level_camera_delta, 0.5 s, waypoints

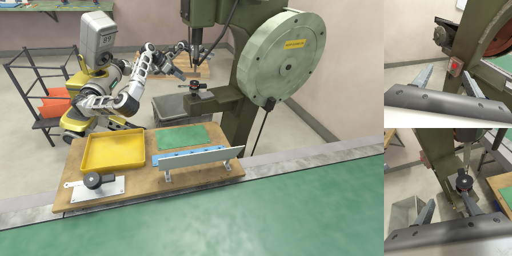R -32 462 954, 76 63 17, 22 0 -98, 64. L 145 479 1290, 91 17 -38, -38 0 -92, 70. Base. Camera 1426, 3 65 76, 100 -4 0

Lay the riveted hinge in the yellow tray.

R518486452502503490500 L500500500500500501500 B500500500
